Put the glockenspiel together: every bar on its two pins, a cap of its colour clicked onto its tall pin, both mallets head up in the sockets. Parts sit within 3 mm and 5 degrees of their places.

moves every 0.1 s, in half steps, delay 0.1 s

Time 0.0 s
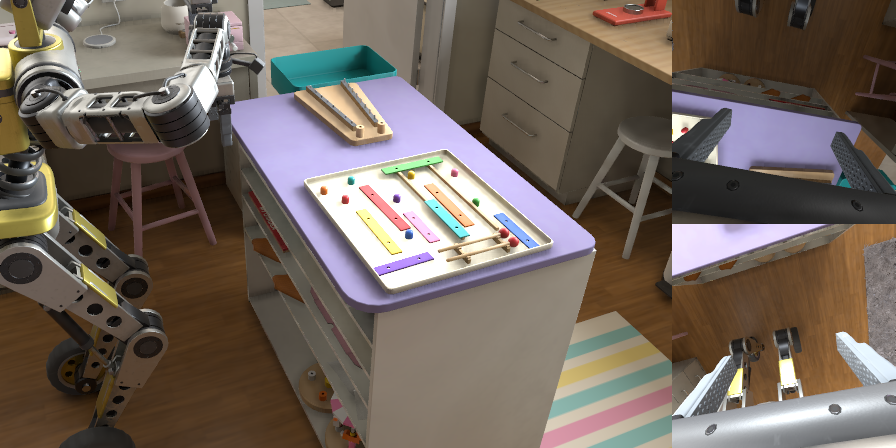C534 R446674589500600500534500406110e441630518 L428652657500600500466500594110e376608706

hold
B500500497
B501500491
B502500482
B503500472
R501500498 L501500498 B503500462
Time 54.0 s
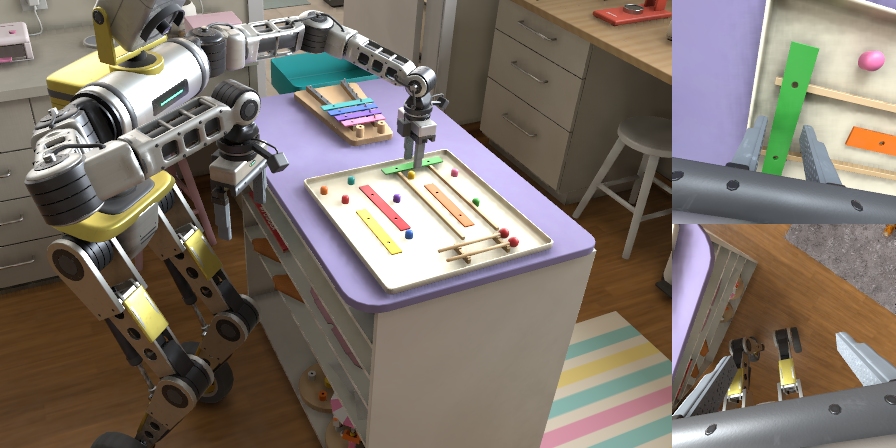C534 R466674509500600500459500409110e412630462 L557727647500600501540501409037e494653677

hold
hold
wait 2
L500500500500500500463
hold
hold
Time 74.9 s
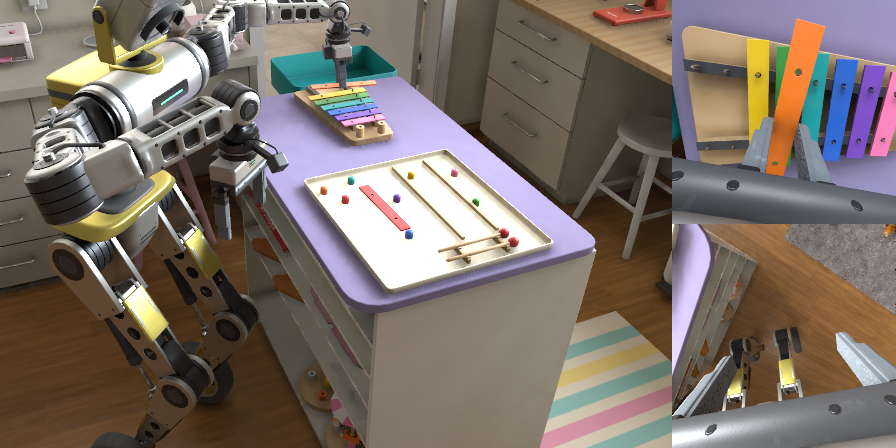C534 R466674509500600500459500409110e412629462 L510711736508600502528499404025e440653706

L473522552503482499500
L490528522
L499518506
L500506500
hold
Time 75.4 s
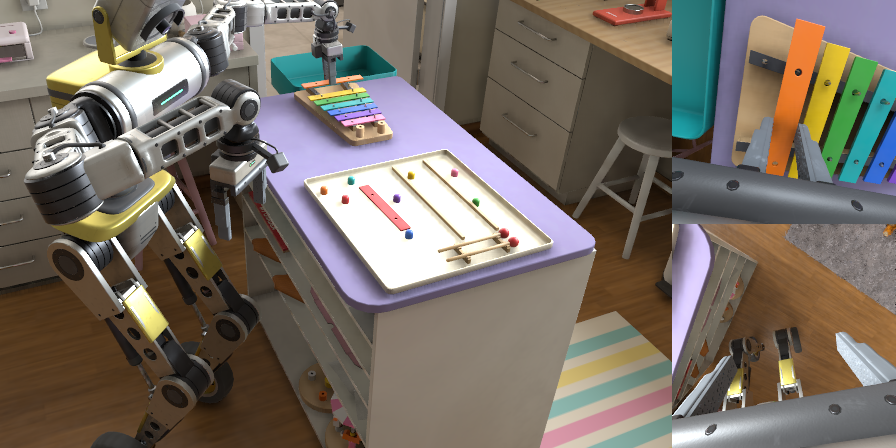C534 R466674509500600500459500409110e412629462 L505716746508600504539500408025e440653706

hold
L501510498500498500500
L501518498e503512499
L501520498
L500518500498500499500
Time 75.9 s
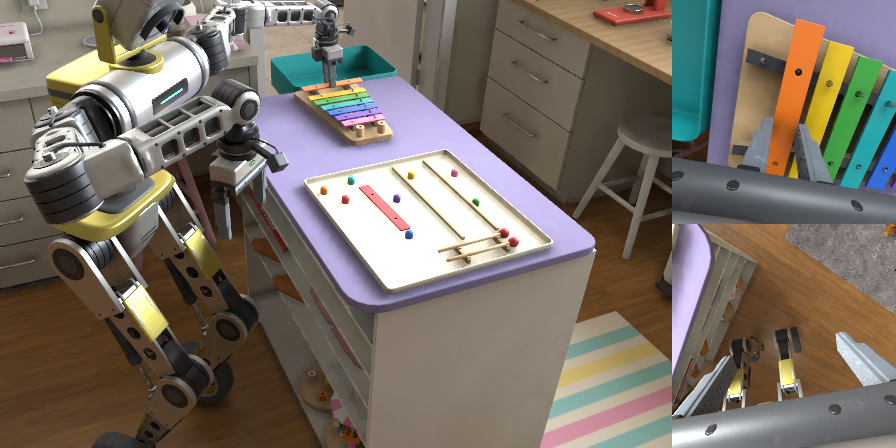C534 R466674509500600500459500409110e412629462 L505719746508600504539500408025e440655706

L500514500489500495500
L500510500480500491500
L500506500486500493500
hold
hold
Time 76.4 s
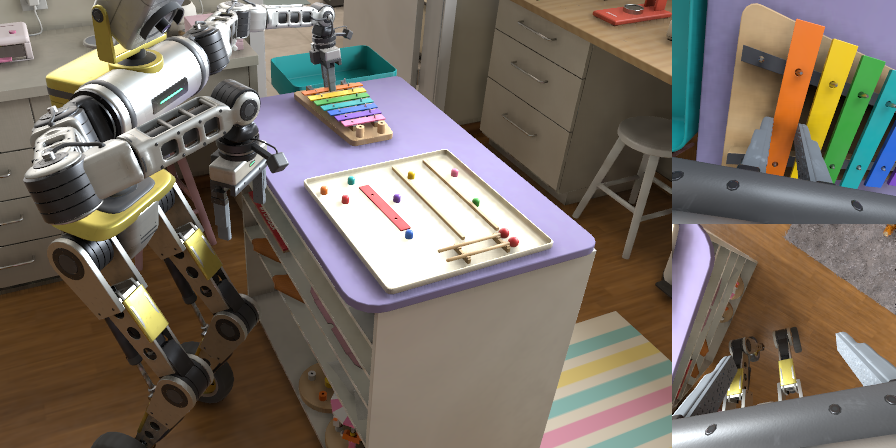C534 R466674509500600500459500409110e412629462 L505721746513599494539489409025e442656706

L500502500500500500510
L500502500498500499503
L500498500
L500480500
L500464496502502501500
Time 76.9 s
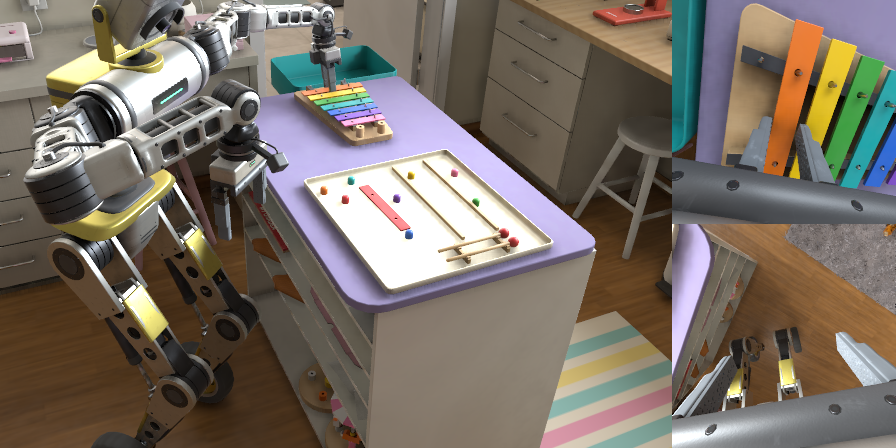C534 R466674509500600500459500409110e412629462 L505720746513599493539488409028e442656706

L506458469502510501500
L513460440501518503500
L518478409501528503500e475500501
L525496386502534501500e476508500
L527504378502538501500
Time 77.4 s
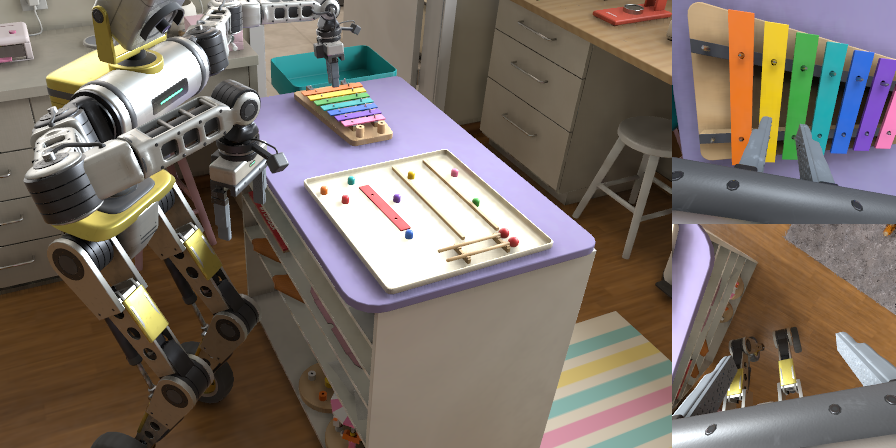C534 R466674509500600500459500409110e412630462 L509712727511599493520491402028e436655706

L528504376502538501500
L528506374502538501500
L528506374500538500500e527496499
L528506376500538500500e534500498
L529504377503538499500e551498495
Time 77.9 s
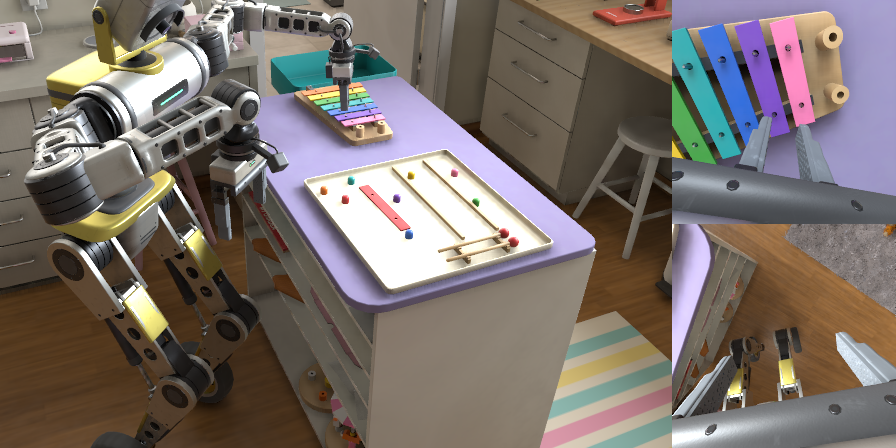C534 R466674509500600500459500409110e412629462 L516713696508599492487493401028e439653706

L529504377503538499500e559496492
L528504376501538498500
L527504378501538498500
L527506378502538501500
L528506376503536499500
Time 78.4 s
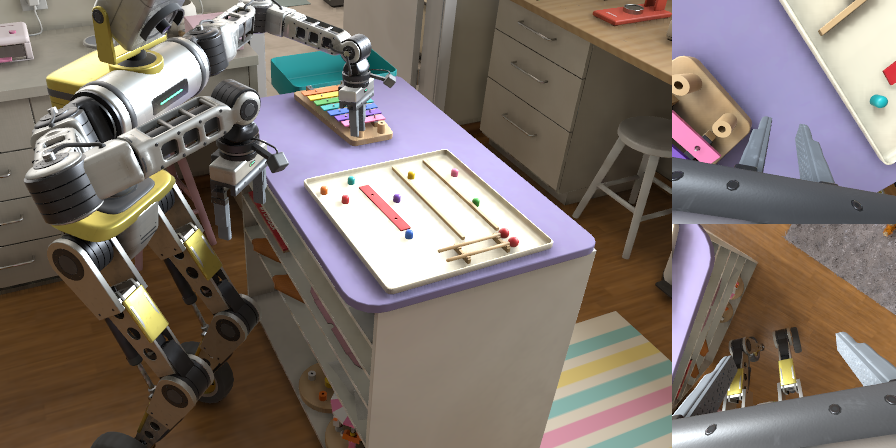C534 R466674509500600500459500409110e412629462 L523715661506600492452496412028e456651703

L528504376501536498500
L527504378501538498500
L529504379501538498500
L529504379501538498500
L529504379501536498500e581488417
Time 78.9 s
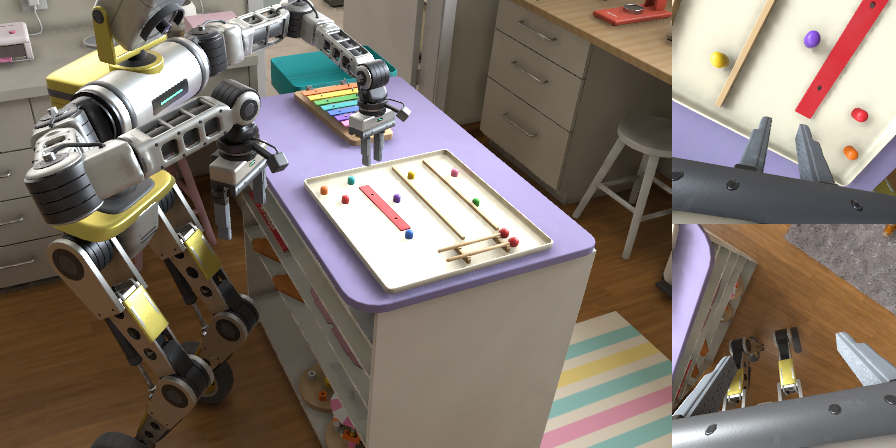C534 R466674509500600500459500409110e412629462 L531716624504600493422498438028e487647685

L523510389499534497500e571492416
L521518408500528496500e551498429
L513528444499516497500
L506530478500506500500
L502520496500502500500
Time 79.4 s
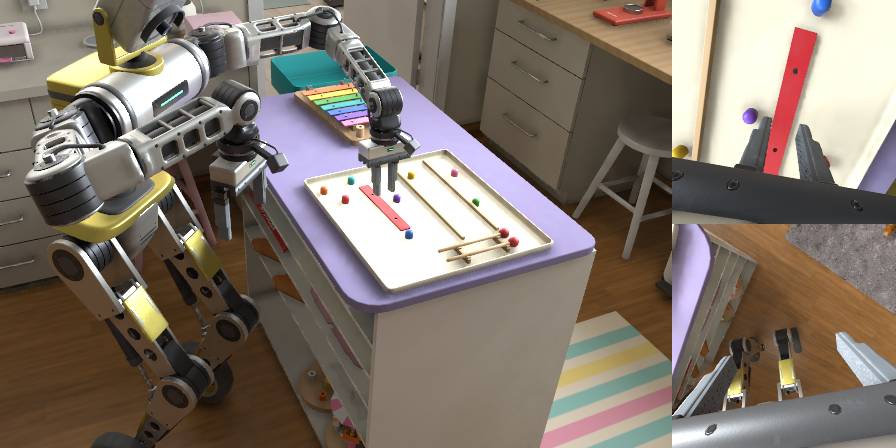C534 R466674509500600500459500409110e412630462 L536722603503600493410500455028e500648668

hold
hold
hold
hold
L497514501500500500509
L497528501
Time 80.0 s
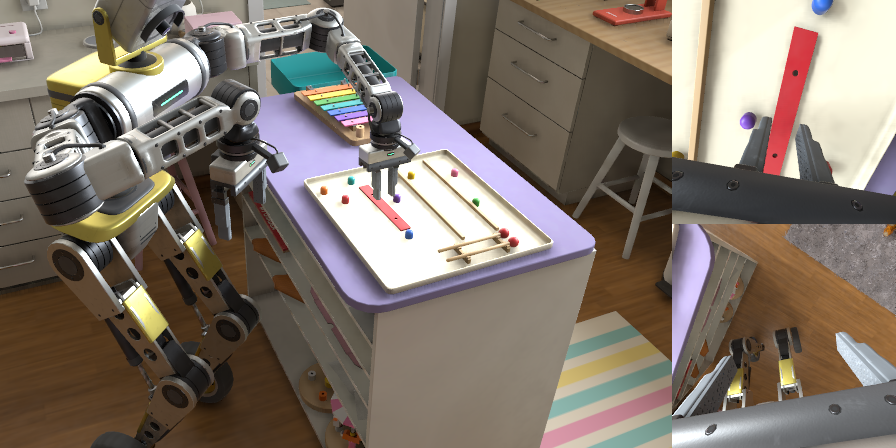C534 R466674509500600500459500409110e412630462 L536724603504600492410500456030e500648668

L499532502
L500526500
L498516499
hold
L500500500
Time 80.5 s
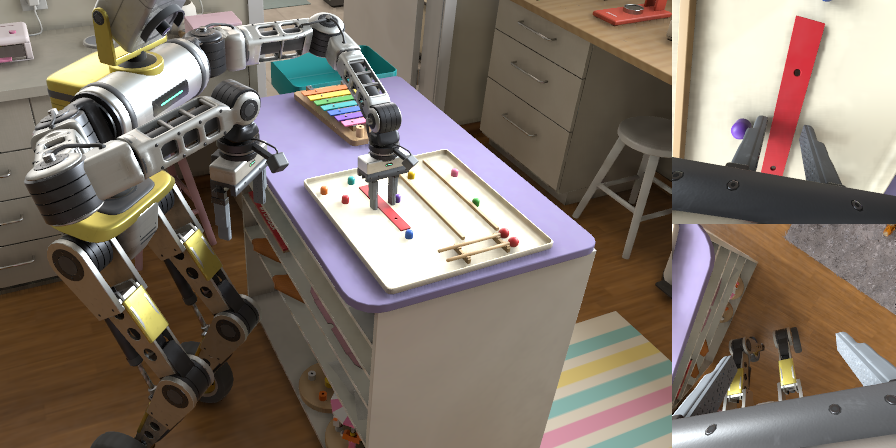C534 R466674509500600500459500409110e412630462 L535730603503600492410500456037e500651667

hold
L502498501498500499463
hold
L500500500
hold
L500498500
L500482500
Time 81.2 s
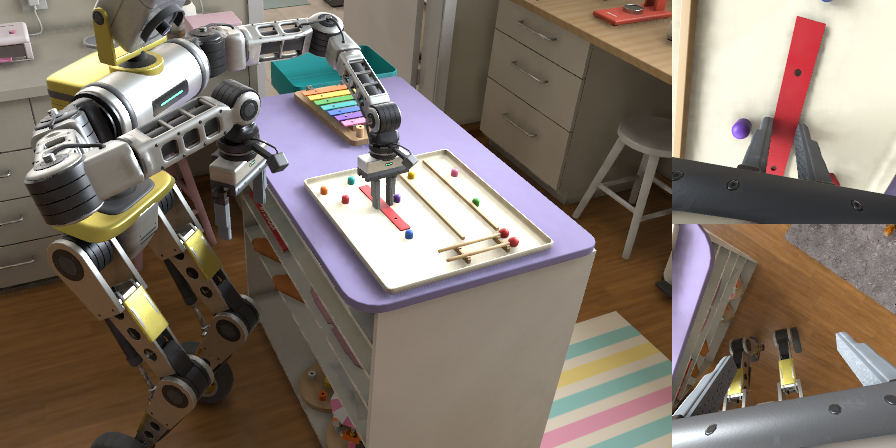C534 R466674509500600500459500409110e412630462 L535729604504600492410500456025e500650667

L499460502501498498500
L498440510500496500500
L495432524500492500500
L486450562502482501500
L477472600502472501500
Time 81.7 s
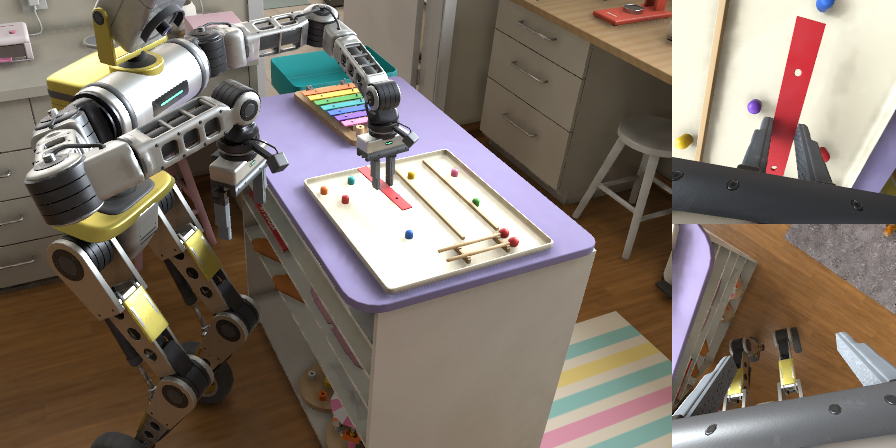C534 R466674509500600500459500409110e412630462 L535716608505600492413501451025e498647672

L473488618499468502500
L471496621500466500500
L471498623500464500500
L472496624502464501500
L472496624502464501500
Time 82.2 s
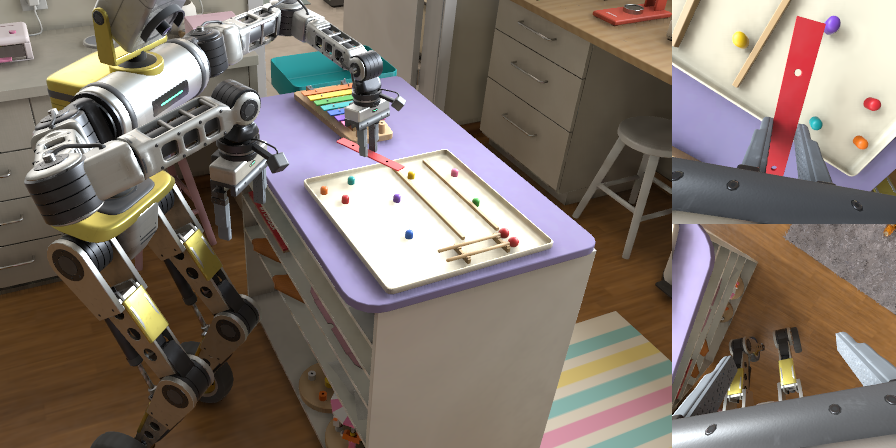C534 R466674509500600500459500409110e412630462 L527713644507600494435500424025e471649697

L472498624500464500500
L473498622500464500500
L473498622502466501500e419514522
L472498624502466501500e424518515
L472496624500464500500e431516510
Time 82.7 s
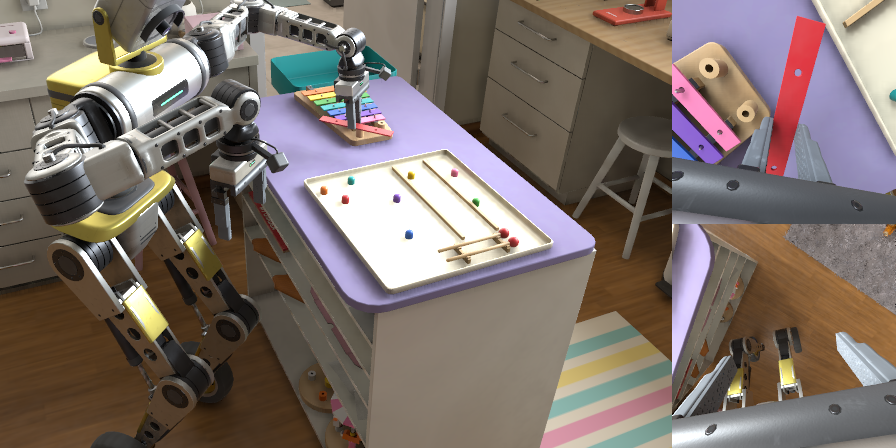C534 R466674509500600500459500409110e412630462 L520713675508600497462500408025e451652705

L471496623500464500500e445510505
L471496621502464501500e454506503
L472498624502464501500e464504501
L472498624500466500500e478502501
L473496622500466500500e485502499
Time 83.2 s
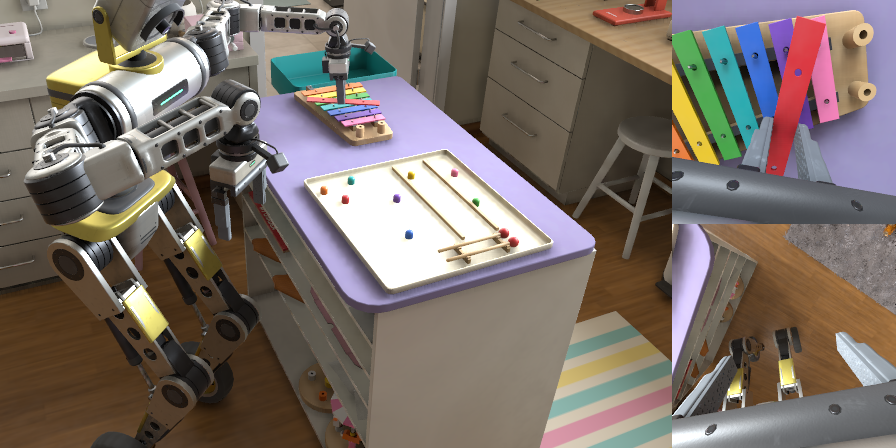C534 R466674509500600500459500409110e412629462 L511712714509600499499499400025e435655706

L471496623502464501500e500504500
L472496624502464501500
L474498620502466501500
L477502611503468499500
L480508594503472499500
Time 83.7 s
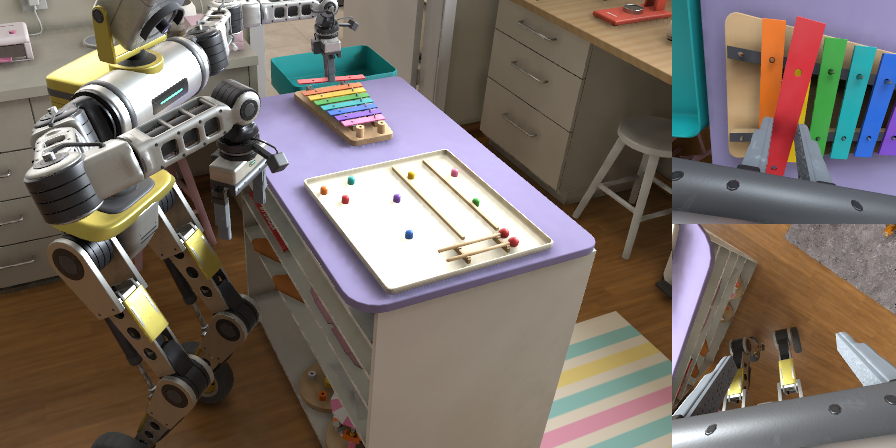C534 R466674509500600500459500409110e412629462 L504711744508600502529499404025e437654706

L490520559502484501500
L500528524502494501500
L504520506
hold
hold
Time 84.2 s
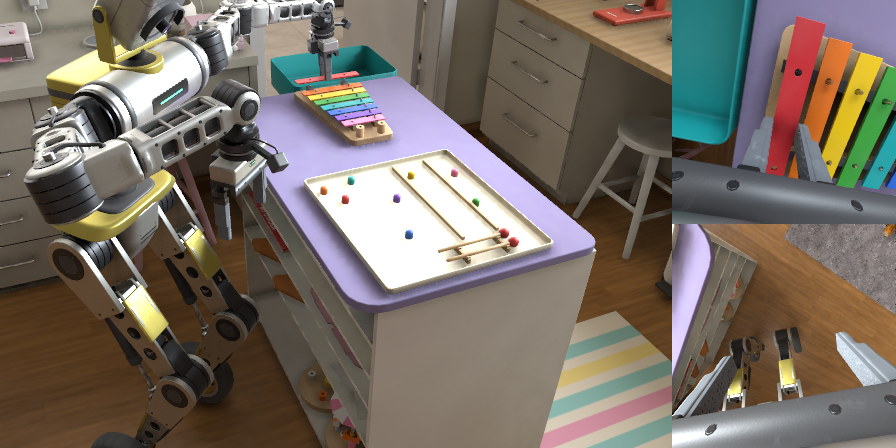C534 R466674509500600500459500409110e412629462 L502716755508600503539500408025e444654706

hold
L501508498e500508500
L504516497e501510498
L503518499e503506499
L502516501499500497500e503506499
L500514500491500496500
